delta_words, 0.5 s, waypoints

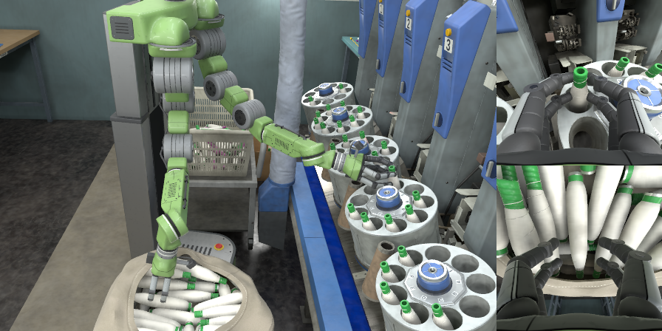R -241 961 887, -22 98 -1, 5 0 -100, 57, tips 19 -37 147, 18 37 146, -18 37 146, -18 -37 147. L 475 656 1095, 95 10 -30, -31 13 -94, 12, tips 19 15 145, 18 -13 145, -18 -18 146, -18 19 146. Base. Camera 1566, 2 50 87, 100 -3 0

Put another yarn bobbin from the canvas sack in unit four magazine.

R left 12 down 51 near 4 tipaway 0 close 13t500509499i500491499m500491499r500509499 L right 0 open 4t500503500i500498500m500497500r500501500 B500500500
